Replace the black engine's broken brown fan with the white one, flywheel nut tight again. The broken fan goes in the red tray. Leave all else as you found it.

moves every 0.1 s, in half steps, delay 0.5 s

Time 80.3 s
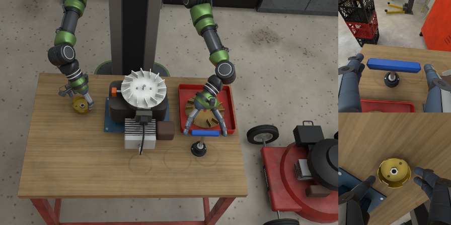C558 R442817457500600500424500565083t500449645i512550646m488549646e436739552 L564793414503557418400500496126t500575645i512426647m488426646e551738539

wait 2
R502508501 L500498503t500491500i500508500m500509500
R502516501500498500500 Lt500487500i500512500m500513500
R502522501 L499496504t500488500m500512500
R500522503 Lt500489500i500510499m500511500
R500516503 Lt500498500i500506500m500501500
Lt500489502i500507502m500509502
Lt500476502i500515503m500518502
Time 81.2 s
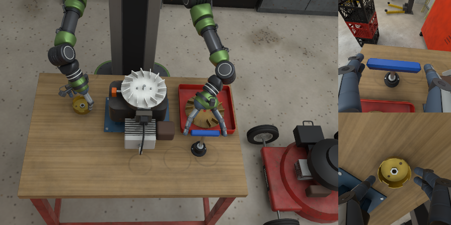C558 R442818457500600500424500565083t500449645i512550646m488549646e436739551 L564793414503557418400500496122t500570646i512431647m488431647e551738539

Lt500466501i500524503m500527502
Li500525502
Lt500467499i500527501m500529501
hold
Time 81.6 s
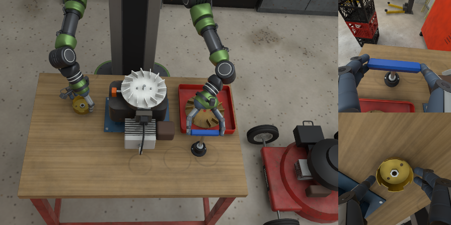C558 R442821457500600500424500564083t500449645i512550646m488549646e436739551 L564793415503558418400500496107t500563645i512439646m488438646e551738539

hold
L502496501
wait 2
Rt500508500i500491500m500491500 L500498503
Rt500512500i500488500m500487500
Rt500512500i500488500m500487500
Rt500505500i500497500m500497500
Rt500517498i500488499m500489499
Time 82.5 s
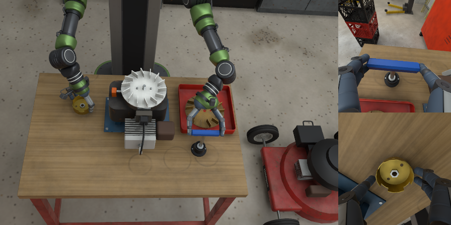C558 R443821457500600500424500565083t500449645i512550646m488549646e436739551 L564793415503557418400500496104t500559645i512439647m488438647e551738539

Rt500528495i500480498m500480498
Rt500531494i500477497m500477497
Rt500532493i500474496m500474496
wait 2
R499484502i500473496
R499464502
R499432502
R500404503
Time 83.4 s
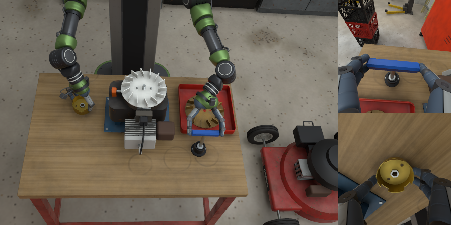C558 R443821457500600500424500565071t500456645i512544646m488544646e436739551 L564793415503557418400499496104t500559645i512439647m488438647e551738539

R500382503
R500370503
R500366503
R502364501
R507364501
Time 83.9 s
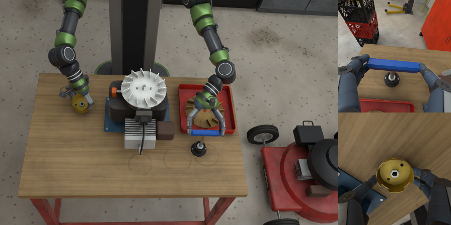C558 R442815457500600500424500565071t500456645i512544647m488544646e436739553 L564793415503557418400500496104t500559645i512439647m488438647e551738539

R518366500 L500494503
R537372500500502500500 L500480503
R557382498 L500464503
R580400494 L500446503
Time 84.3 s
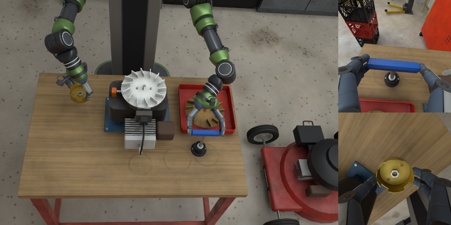C558 R443792457500600500424500565071t500456645i512544647m488544646e436738555 L564793415503557418400500496104t500559645i512439647m488438647e551738539

R601420491 L499436504
R618446490 L497426510
R627466489500502500500 L496420517
R631484490 L493414523
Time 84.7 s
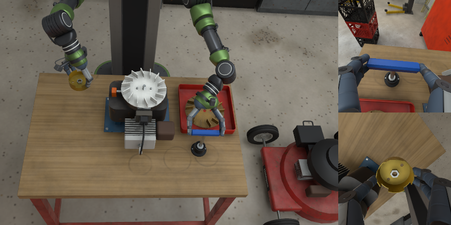C558 R446773457500600500424500565071t500456645i512544647m488544646e436739552 L564792415503557418400500496104t500559645i512439647m488438647e551738540

R634494490 L495412527
R634500490500502497500 L493412530
R634504490 L493412530
R631504490 L491412532
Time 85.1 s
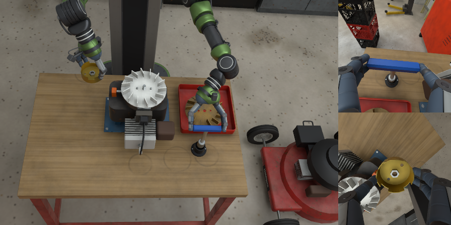C558 R462761455499600500424500565071t500456645i512544647m488544646e436739544 L564782415503558418400500496104t500559645i512439647m488438647e550738543

R623506491 L493412533
R595514493 L494412532
R561522496 L493412530
R528522500 L491412532
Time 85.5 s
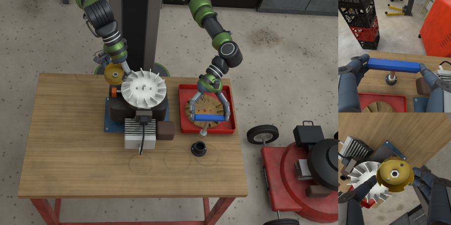C558 R484760453499600500425499566071t500456645i512544647m488544646e441738537 L563768419503558418400500496104t500559645i512438647m488438647e548738547

R509518502 L490412531
R499512502 L490416531
L491426526
R499502502 L495446519
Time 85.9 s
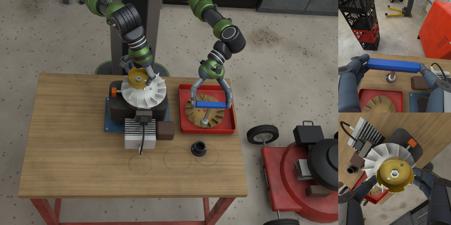C558 R504763451500600500425499566071t500456645i512544647m488544646e447736531 L562753425503558418400500496104t500559645i512438647m488438647e547739550

R499500502
L498486506
hold
hold
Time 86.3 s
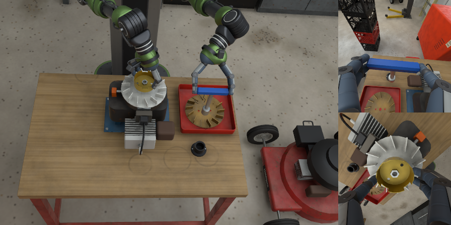C558 R505765451500600500425500566071t500456645i512544647m488544646e447736531 L561741429503557418400500496104t500559645i512438647m488438647e547739550

hold
hold
hold
hold
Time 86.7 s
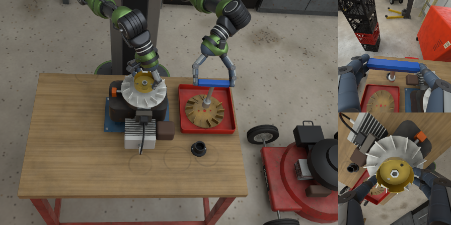C558 R505766451500600500425500566071t500456645i512544647m488544646e447736532 L561736430503558418400500496104t500559645i512438647m488438647e547739550

L497498503
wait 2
R497500503
R499504504
R499508504502498501500
R500510503
R499510502
R499510502
R499510502
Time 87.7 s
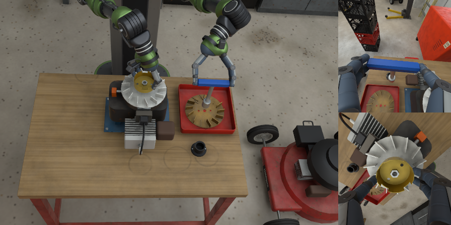C558 R505766451500600500425500566071t500456645i512544647m488544646e447736532 L561736430503557418400500496104t500559645i512438647m488438647e547739550

R499510502
R499510502
R499512502
R499512502
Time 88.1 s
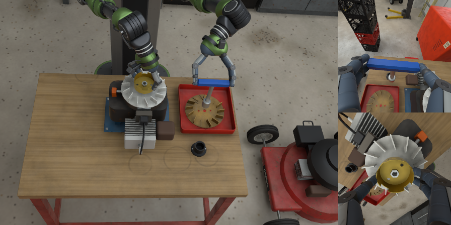C558 R506768451500600501425499566071t500456645i512544647m488544646e447736532 L561736430503557418400500496104t500559645i512438647m488438647e547739550

R497512503
R497510503
R497510503
R499508502
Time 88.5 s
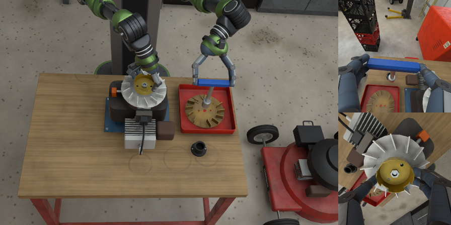C558 R506770451500600501425499566071t500456645i512544647m488544646e447736532 L561736430503557418400500496104t500559645i512438647m488438647e547739550

hold
hold
hold
R497502503t500516498i500486499m500486499
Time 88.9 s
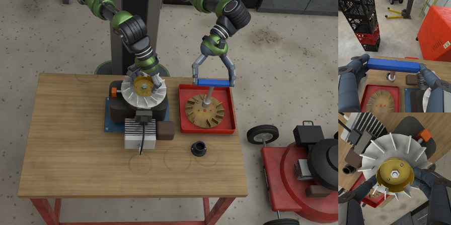C558 R505772451500600501425499566071t500456645i512544647m488544646e446737533 L561736430503557418400500496104t500559645i512438647m488438647e547739550

R497504503t500499500i500499500m500499500
R497502503t500498500i500501500m500501500
R499500502t500498500i500503500m500503500
R499498502t500496500i500504500m500505500
R499492502498500499500t500491500i500508500m500510500
R499484502497498500500t500480500i500518500m500520500
R497474503496494499500t500469498i500527498m500531498
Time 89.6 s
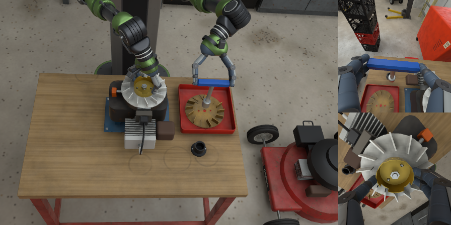C558 R505773451500600501425499566074t500455645i512546646m488544646e446737533 L561736430503557418400500496104t500559645i512438647m488438647e547739550

R495470506488486498500t500464497i500534496m500536496
R491470511483476499500t500482499i500520497m500519497
R483476517477468499500t500496500i500503500m500502500
R478482523474464499500t500504501i500494502m500494502
R472488527473462498500t500503501m500495502
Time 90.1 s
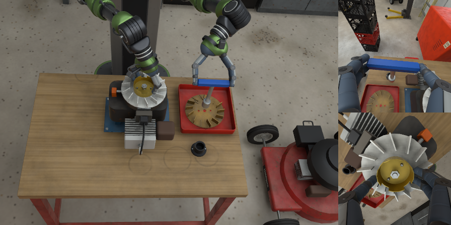C558 R505771451500600500424499565084t500450646i512552648m488551647e446737532 L561736430503557418400500496104t500559645i512438647m488438647e547739550

R471490528471460497500i500497501
R470492527471460497500
R471492525473460498500 L495498503
R471494525473460498500 L475496511500504500500
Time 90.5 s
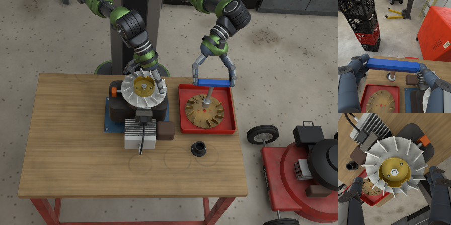C558 R504767452501600491416505555126t500422645i512578645m488578645e443738537 L561736430503557418400500496104t500559645i512438647m488438647e547739550

R472494527473460498500 L451496521500508500500
R471494528473460498500 L421494535500512500500
R470492527473460498500 L399496543500514500500
R470492527473460498500 L385494550500516500500
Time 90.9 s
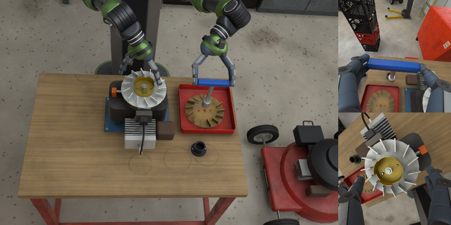C558 R500766456506597476407514533126t500425645i512574646m488574646e437739547 L561736430503557418400500496104t500559645i512438647m488438647e547739550

R470494527473460498500 L379494550499516502500
R471492525473460498500 L379494550499516502500
R472494524473460498500 L379494550499516502500
R472492524470460498500 L379494550499518502500
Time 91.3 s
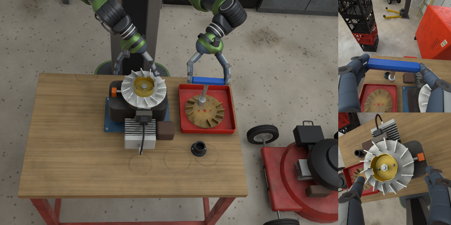C558 R496765459513592464402518509126t500425645i512574646m488574646e432738557 L553736433500558418400500500104t500559645i512438647m488438647e545739555

R474494525470460498500 L381494551499518502500
R472494527471460497500 L385494550499516502500
R472494527473460498500 L395498545499516502500
R471492525473460498500 L422508534
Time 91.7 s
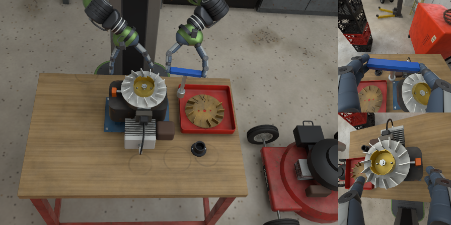C558 R491764463524586455403518484126t500425645i512574646m488574646e429737565 L533735441493557418400499508104t500559645i512438647m488438647e545738565

R472492524472460500500 L452518523499510502500
R471494522473460498500 L478520510
R474494522473462498500 L492518506
R475494521476464498500 L497512503
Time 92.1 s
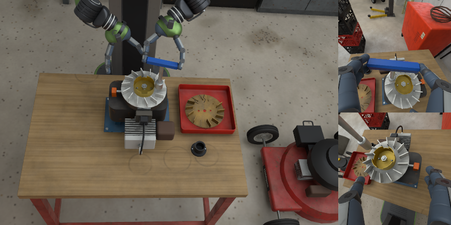C558 R487763467536577448410515460126t500425645i512574646m488574646e430736572 L514734449485557419401499517104t500559645i512438647m488438647e548737570

R479494519479470498500
R484496516484478500500
R489498509490486499500
hold
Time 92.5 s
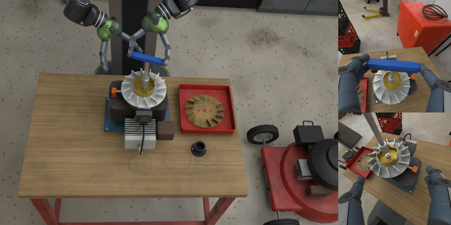C558 R482761470549569446421508439126t500425645i512574646m488574646e434735575 L505737452481556420402499522104t500559645i512438647m488438647e550736572

hold
hold
hold
hold
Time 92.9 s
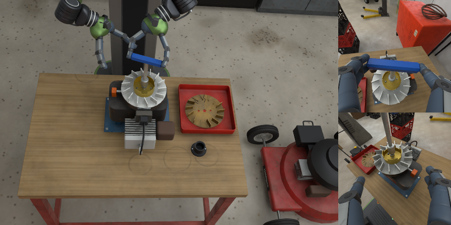C558 R479760473558562447432501427126t500425645i512574646m488574646e436735576 L505739452481556420403499522104t500559645i512438647m488438647e550736572

hold
L502498501
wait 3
R500498503 L500500503
L500502503
L502508501500498500500
L502510501
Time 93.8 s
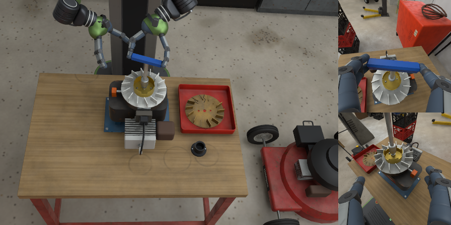C558 R479760473559561447433500425126t500425645i512574646m488574646e436735575 L505739452481556420403499523104t500559645i512438647m488438647e550736572

L502512501
L500510503
L500508503
L500506503
L500506503
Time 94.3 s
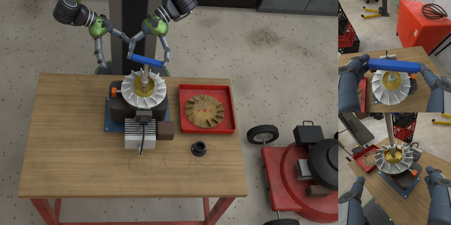C558 R479760473559561447433500425126t500425645i512574646m488574646e436735575 L506740452481556420402499522104t500559645i512438647m488438647e550736573

L500508503
L500510503
L500514503
L502512501
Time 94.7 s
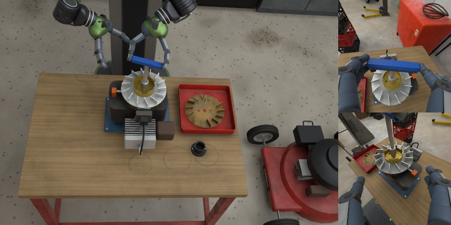C558 R479760473559561447433500425126t500425645i512574646m488574646e436735575 L506742452481556420402499522104t500559645i512438647m488438647e551736573

L502512501
L502512501
hold
L500504503
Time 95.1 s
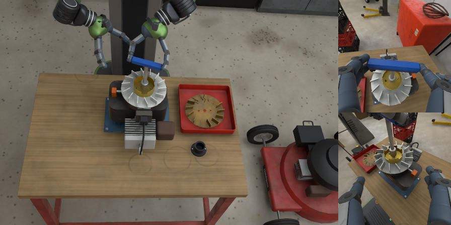C558 R479760473559561447433500425126t500425645i512574646m488574646e436735575 L506743452481557420402498522104t500559645i512439647m488438647e551736574

hold
hold
L500500503t500475501i500520502m500522502
L502502501t500492501i500507501m500507501
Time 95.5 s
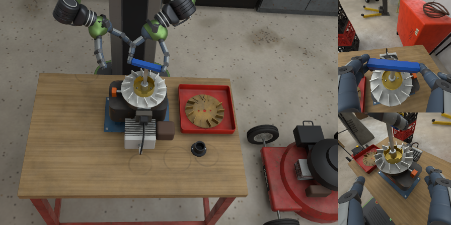C558 R479760473559561447433500425126t500425645i512574646m488574646e436735575 L506746452481556420402498522104t500559645i512439647m488439647e551736575

Lt500501500i500499500m500499500
L502500501t500502500i500498500m500498500
L499498502t500502500i500497500m500497500
R500498497 L499496502t500503500i500496500m500496500
R499486483500506500500 L499492502t500514500i500491500m500491500
R497472463502514501500 L502486501t500512501i500492500m500491500
R493454440502524501500 L502472501t500508500
R492440420502532501500 L510458501503502500500
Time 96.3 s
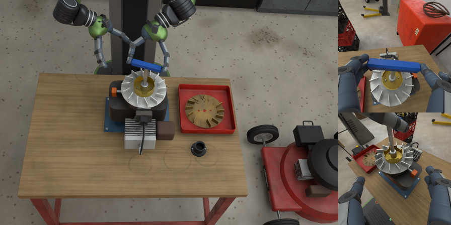C558 R479760473559561447433500425126t500425645i512574646m488574646e436735575 L506746452481556420402499522109t500562645i512436647m488436646e551736575

R489430407502536501500 L541458501504504498500
R490426400502538501500 L578466498507506498500
R488424399502540501500 L609478498508508496500
R490428400502540501500 L622486498509510495500
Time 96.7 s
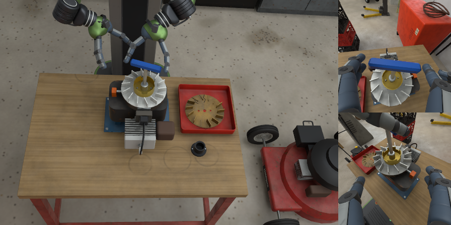C558 R478758470557562445430500428126t500425645i512574646m488574646e436736572 L506745452481556420402499522126t500575646i512427647m488426646e551736574

R491456411502534501500 L623500499511510493500
R492490428502528501500 L615512500509510495500
R495522454500518500500t500502501 L581536500
R497534485 L545550496504504498500
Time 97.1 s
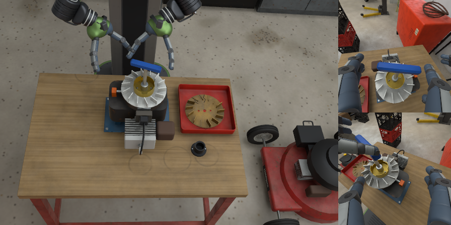C558 R476747455544563436418500443126t500425645i512574646m488574646e435738561 L513739452480559421403499524126t500575645i512426647m488425646e547737571

R502528535 L514544470
R507516579 L496524442
R524504599 L478508421
R544500594 L459500418
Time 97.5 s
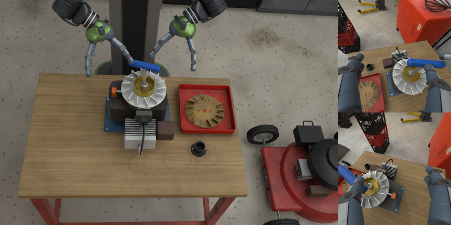C558 R475741440531564430409500459126t500424645i512574646m488574646e435739551 L532739451477563426404500530126t500575645i512426647m488425646e543738564

R566500571 L436500436
R570496541 L428496461
R529478496500500500500 L468480504
R482460453 L517462545
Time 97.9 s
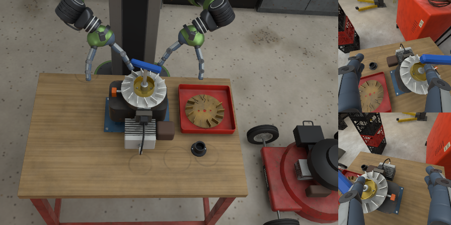C558 R476745447529564429407500462126t500425646i512574646m488574646e434738562 L535746444476564427405500531126t500575645i512426647m488425646e545738558

R470450415t500499499 L536452585
R492454391 L521452609
R537470385 L480470617
R567490392 L448490608
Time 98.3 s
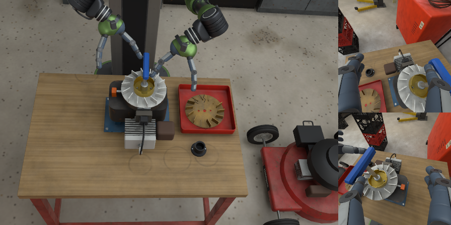C558 R485745456529564429407500462126t500426646i512574646m488574646e430737567 L526746435477565427405500531126t500575645i512426647m488425646e546739551

R570528426 L440528578
R549556460 L457558545
R496554489 L508554509
R444532508 L555532484
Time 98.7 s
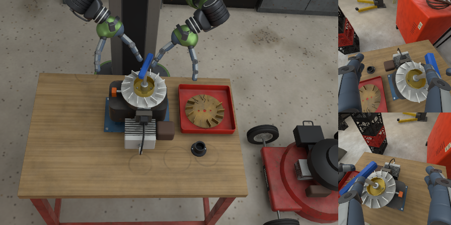C558 R482739442529564429407500462126t500425645i512574646m488574646e435739549 L529739448477564427405500530126t500575645i512427647m488425646e544738563

R408510532 L580510458
R400502560t500500501 L577500439
R424502593 L553498422
R459500614t500501501 L527498413
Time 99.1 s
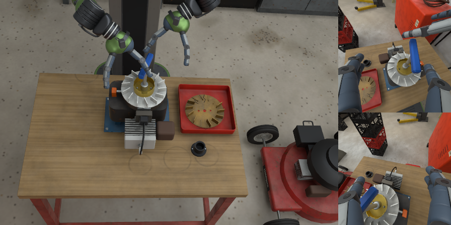C558 R492743430529564429407500462126t500425645i512574646m488574646e438738541 L521743460477564427405500530126t500575645i512427647m488425646e544735577

R502498616 L492498413
R534498602 L466498419
R562498576 L438498437
R569496542 L430496462
